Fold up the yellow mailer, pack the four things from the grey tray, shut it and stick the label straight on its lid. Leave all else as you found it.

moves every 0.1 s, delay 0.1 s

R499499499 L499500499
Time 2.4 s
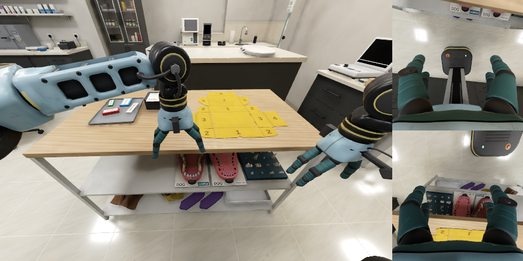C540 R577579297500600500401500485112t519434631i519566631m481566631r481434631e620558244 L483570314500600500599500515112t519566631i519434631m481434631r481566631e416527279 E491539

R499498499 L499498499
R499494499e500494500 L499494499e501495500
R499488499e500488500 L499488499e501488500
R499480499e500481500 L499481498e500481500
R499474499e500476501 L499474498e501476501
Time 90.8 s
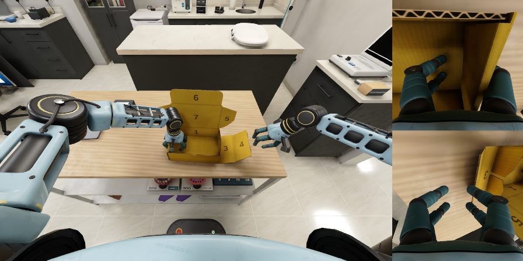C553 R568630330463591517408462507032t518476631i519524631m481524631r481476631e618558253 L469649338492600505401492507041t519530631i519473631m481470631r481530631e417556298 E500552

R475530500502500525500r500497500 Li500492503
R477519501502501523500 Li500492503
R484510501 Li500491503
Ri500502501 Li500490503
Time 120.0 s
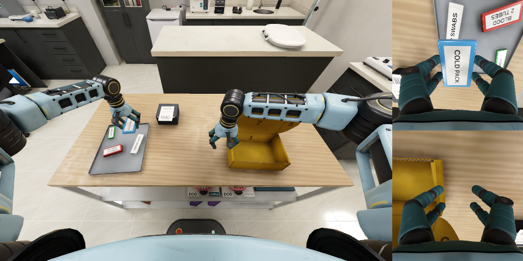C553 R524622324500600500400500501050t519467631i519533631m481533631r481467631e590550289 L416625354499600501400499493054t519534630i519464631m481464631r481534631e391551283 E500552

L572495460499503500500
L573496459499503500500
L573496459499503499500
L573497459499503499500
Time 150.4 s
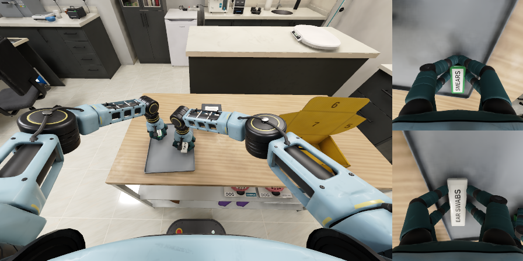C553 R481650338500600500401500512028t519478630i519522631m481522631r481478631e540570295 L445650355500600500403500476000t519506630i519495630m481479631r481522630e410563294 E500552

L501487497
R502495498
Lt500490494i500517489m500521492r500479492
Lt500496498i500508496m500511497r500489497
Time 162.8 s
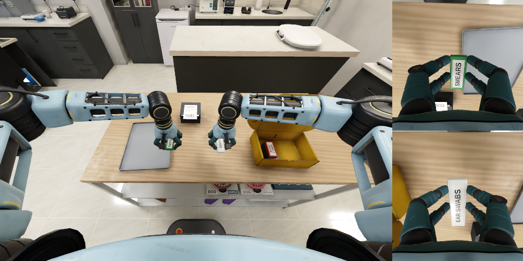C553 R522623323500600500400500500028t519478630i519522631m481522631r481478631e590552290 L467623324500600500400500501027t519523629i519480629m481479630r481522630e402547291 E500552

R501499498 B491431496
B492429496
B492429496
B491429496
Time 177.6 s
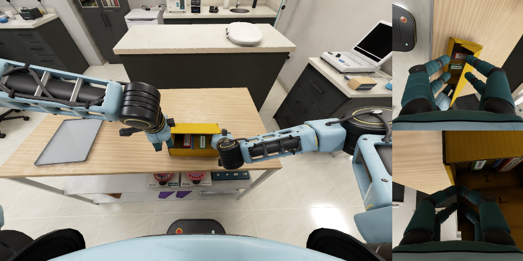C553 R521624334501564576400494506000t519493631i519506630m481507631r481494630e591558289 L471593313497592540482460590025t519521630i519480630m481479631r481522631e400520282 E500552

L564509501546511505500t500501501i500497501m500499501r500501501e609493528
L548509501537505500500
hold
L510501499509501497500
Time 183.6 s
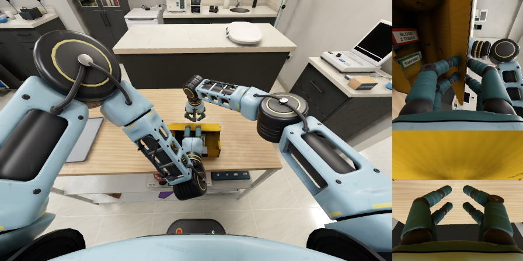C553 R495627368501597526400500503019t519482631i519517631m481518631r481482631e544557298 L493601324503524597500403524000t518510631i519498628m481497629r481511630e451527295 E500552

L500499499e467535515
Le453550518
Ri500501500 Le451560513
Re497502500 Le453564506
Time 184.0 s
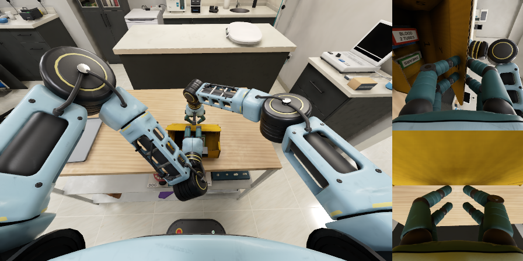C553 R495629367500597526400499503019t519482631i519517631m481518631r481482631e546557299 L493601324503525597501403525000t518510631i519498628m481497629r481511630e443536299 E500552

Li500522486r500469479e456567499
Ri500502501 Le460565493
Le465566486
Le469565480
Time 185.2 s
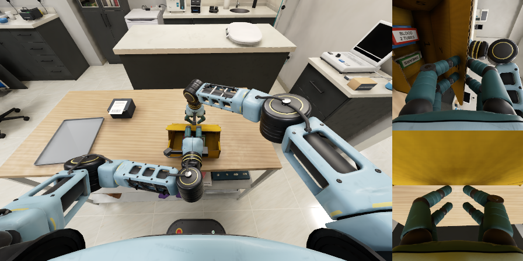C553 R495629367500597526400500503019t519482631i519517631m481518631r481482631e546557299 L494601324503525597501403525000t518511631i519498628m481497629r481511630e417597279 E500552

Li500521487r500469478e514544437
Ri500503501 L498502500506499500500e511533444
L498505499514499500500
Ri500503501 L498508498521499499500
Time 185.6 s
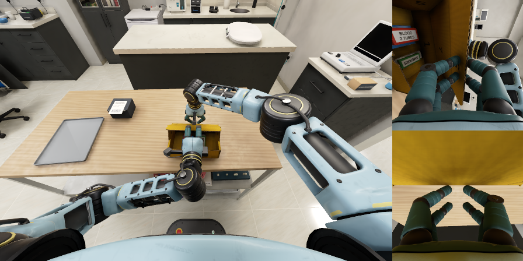C553 R495629367500597526400499503019t519482631i519518631m481518631r481482631e546557299 L494601324503524597501403524000t518510631i519498628m481497629r481511630e420611260 E500552

Ri500503501 L499510496525500499500
L499512496526500499500
Ri500502501 L499514495527500499500
L500516496527500499500
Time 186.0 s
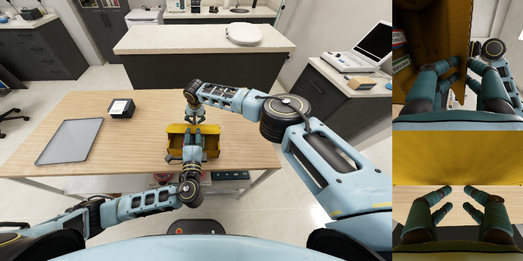C553 R495629367500597526400499503021t519482631i519519631m481518631r481482631e546558299 L493603324503501600500400501000t518511631i519498628m481497629r481511630e417613255 E500552

L500519496526500499500
L500522498524501499500t501475485i500521488m500526482r500468477
Ri500501500 L500525500522501499500
L500526503518501499500
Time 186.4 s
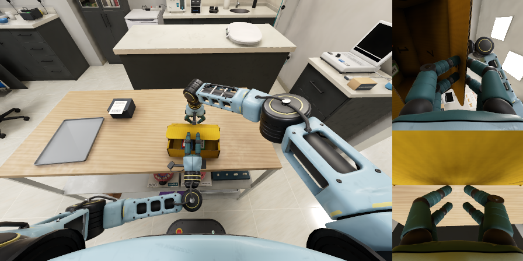C553 R495629367500597526400499503021t519482631i519519632m481518631r481482631e546558299 L493608322503472596500404472000t518510631i519498628m481498629r481511630e417613255 E500552

L500526506514500499500
L500522507507500499500t500487494i500512494m500514492r500483491
L501517507500501500500t500501501i500501500m500501500r500501501
Ri500500501 L500513506493501500500t500503501i500499499m500498500r500503501
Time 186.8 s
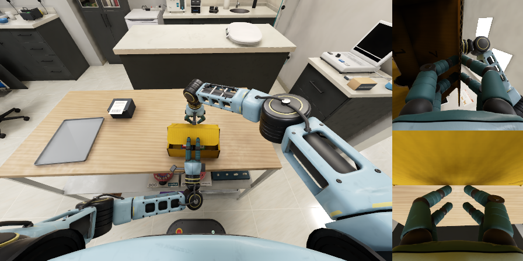C553 R495629367500597526400499503021t519482631i519519631m481518631r481482631e546558299 L493616323502456590499410456000t519509630i519496629m481497630r481510629e422613256 E500552

L500510504488501500500t500503500i500499499m500499499r500503501
Ri500500501 L500508504485500500500i500500499
Ri500501500 L500506504482500500500t500501499i500498499m500497499r500501499
Ri500500499 L501505505479500500500t500504500i500490501m500489501r500506500
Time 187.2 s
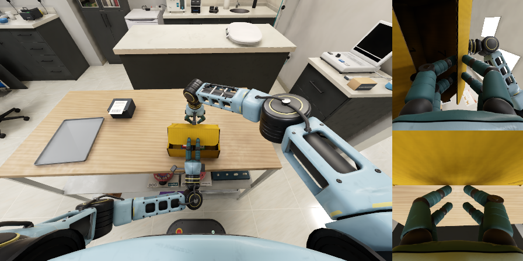C553 R495629367500597526400499503020t519482631i519518632m481518631r481482631e546558299 L493620324503465593499406465004t519515631i519495629m481495629r481515630e422614255 E500552

L501504504475500500500t500505499i500489501m500488501r500507500
L500502504472500500500t500507500i500487502m500487502r500510501
L500500503468500500500t500505499r500509500e493499496
L500499502466500501500t500503500i500494501r500507501
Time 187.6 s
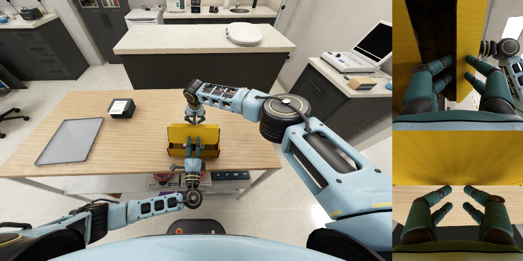C553 R495629367500597526400499503021t519482631i519519631m481518631r481482631e546558299 L493622326503490599499401490021t519522631i519485630m481484630r481523630e419614252 E500552

L501497502465500501500i500500501m500501500r500502501
Ri500499500 L501496501465501500500t500492499i500507498m500507498r500490499
L501494501465501500500t500491498i500509497m500509497r500486497
L501494502465501500500t500492498i500509497m500508497r500484497
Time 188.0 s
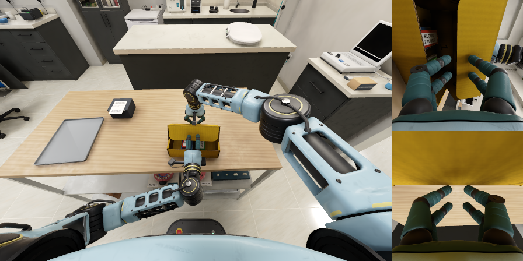C553 R495630367500597526400500503021t519482631i519519631m481518631r481482631e546558299 L493623326502527596501404527026t519525631i519482631m481482631r481529631e419614252 E500552

Ri500499501 L502493503466500500500t500501501i500493502m500493502r500497501
Ri500499501 L502494502471500500500m500491502
Lt500504502i500491502r500505503
Ri500499500 L502497500491501500500t500503501r500505502
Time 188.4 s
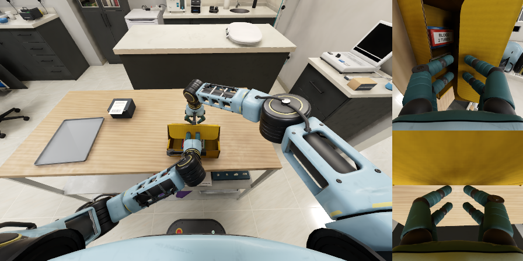C553 R495629367500597526400499503020t519482631i519518631m481518631r481482631e546558299 L493622327502561579501420561020t519519630i519483630m481483630r481518630e425614256 E500552

Lt500503501r500505502
hold
Lr500505501
Lr500505501
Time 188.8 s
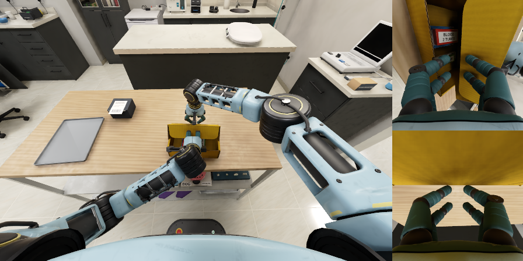C553 R495629367500597525400499503020t519482631i519518631m481518631r481482631e546558299 L493622326503567574502426567026t519521631i519479631m481479631r481520631e427614257 E500552

R500500497
R500495492498500499500 Lr500505501
R499489485496500500500
R499483480494500500500 Lr500505501
R499482478492500500500 L501500499
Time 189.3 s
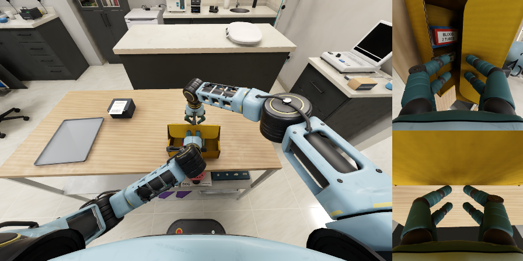C553 R495628365501597523400500504019t519482631i519517631m481518631r481482631e547557299 L493621326503567574502426567027t519522631i519479631m481479631r481521631e427614257 E500552

R499489481 L499503495
R499498485 L498506491
R500504488 L498511489500500500500
R500506490i500501500 L499514488
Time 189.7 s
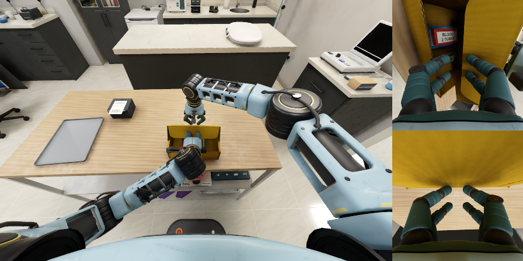C553 R494624359500599517400500504019t518482631i519517631m481518631r481482631e549554299 L493622325503567574502426567028t519523631i519479631m481479631r481523631e426614256 E500552

R500507492 L499517489t499500500
R500508493 L500518489r500502500
R500509493i500501500e500502500 L500517491
R500510493t500499501e500502500 L500516491
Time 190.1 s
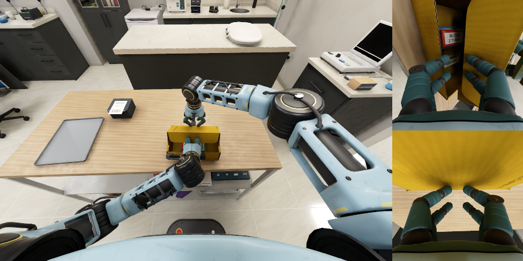C553 R494625358500599517400500504019t518482631i519517631m481518631r481482631e551555299 L492627321503567574502425567028t518522631i519479631m481479631r481523631e424615253 E500552

R500511493e500502500 L500512492
R500511493 L500507492t501500500
R500510495 L500498488
R500509496t501498501 L497488484501500500500r500503501
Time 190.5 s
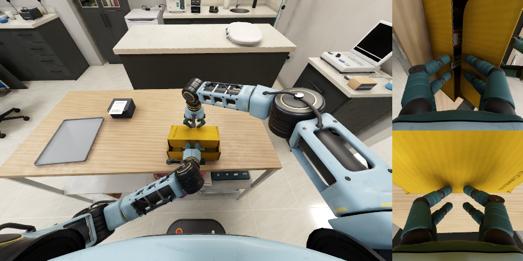C553 R494627357501599517400500504019t518483631i519518630m481518631r481482631e551554300 L492632319503567574502426567026t518521631i519479631m481479631r481522631e422615250 E500552

R500510496i500501501 L479479490505500500500t500501500r500503501
R500512496t501495501i500504501m500503500r500497500 L458474502511500500500
R500513496t501494501 L443472516520499499500
R499514496t501493501i500505501m500502500 L438472526529498499500r500502500
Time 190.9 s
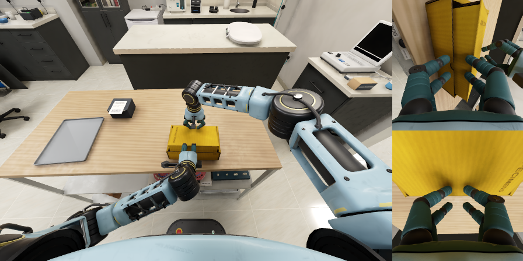C553 R494628356501599516400500504019t518483631i519518631m481518631r481482631e551555300 L487627316503563577502423563026t519521631i519479631m481479631r481522631e416614249 E500552

R500512497r500499500 L440473534537497499500r500499500
R501511497t501494501i500505501 L446475536540497500500
R502510498 L463482527531499501500r500498500
R502507498500501500500t501501501i500499501m500496500r500505500 L481490515518500501500
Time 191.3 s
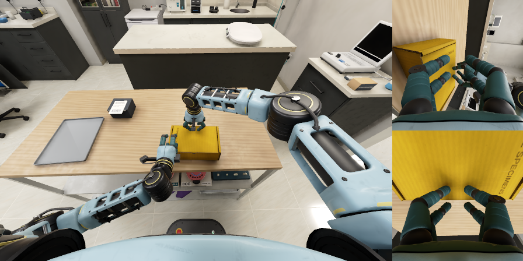C553 R494631355501599516400500504023t519480630i519519630m481520631r481479631e551556300 L467618326501532595499405532027t519522631i519479631m481479631r481523631e397605245 E500552

R504492498500505500500t500503501i500497501
R506477498499511501500r500504500
R508472498499524502500t500501500i500499500
R508475498498537504500t500509497i500486495m500485495r500514495e503486501
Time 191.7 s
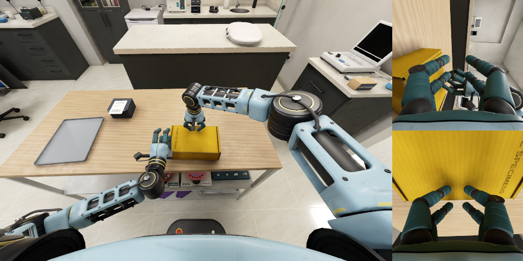C553 R495629355501599515400500508020t519482631i519518631m481517631r481484631e552555299 L462615330501517599500401517027t519522631i519479631m481479631r481522631e393602243 E500552

R510485496497547504500t500501500i500499500m500499500r500501500
R511490497496551504500t500506498i500491497m500492497r500508497
R512493498496552504500t500497501i500505502m500506502r500494502
R512494498496552504500t500498501
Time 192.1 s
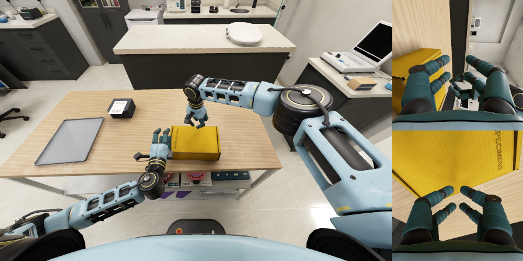C553 R498623354503599511415497552010t519486630i519512630m481511629r481489630e553552300 L462615330501517599500401517027t519522631i519479631m481479631r481522631e393603243 E500552

R512494497496552505500i500505502
R512493497496552505500e507497500
R513493496496552505500
R512493497496550504500r500499500
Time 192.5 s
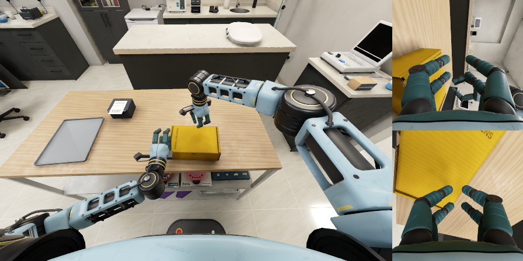C553 R501621353503600505458497591016t519484631i519516631m481515631r481485631e555552299 L462615330501517599500401517027t519522631i519479631m481479631r481522631e393603243 E500552

R509495497497536503500
R505497498498520501500
hold
hold
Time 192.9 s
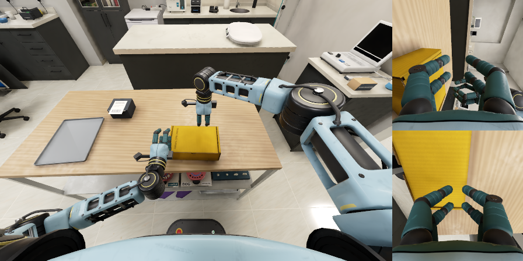C553 R504619353500600500503500600016t519484631i519516631m481515631r481484631e558551299 L462615330501517599500401517027t519522631i519479631m481479631r481522631e393603243 E500552

hold
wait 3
L502500499
hold
hold
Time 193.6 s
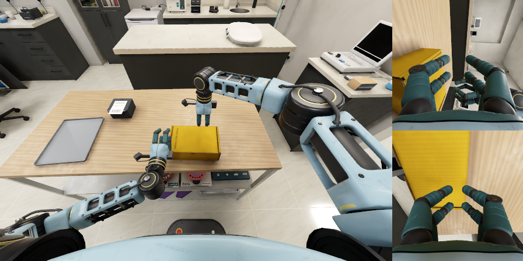C553 R504619353500600500504500600016t519484631i519516631m481515631r481484631e558551299 L462615330501517599500401517027t519522631i519479631m481479631r481522631e393603243 E500552

hold
B501501501
B507505504
B516511509
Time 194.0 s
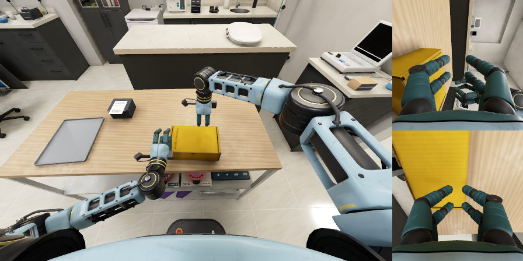C553 R504619353500600500504500600016t519484631i519516631m481515631r481484631e558551299 L462615330501517599500401517027t519522631i519479631m481479631r481522631e393603243 E500552

B522514512
B519512511
R499501501500500500500
hold
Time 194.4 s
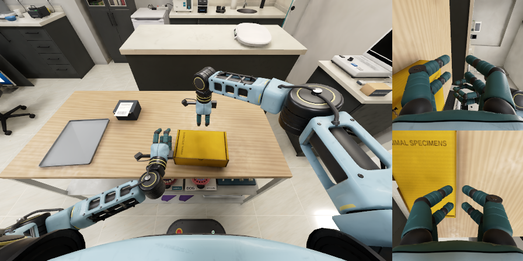C553 R504620352501600499504501600016t519484631i519516631m481515631r481484631e559551297 L463616330501518598500402518027t519522631i519479631m481479631r481522631e395603241 E500552

hold
hold
hold
R497502503
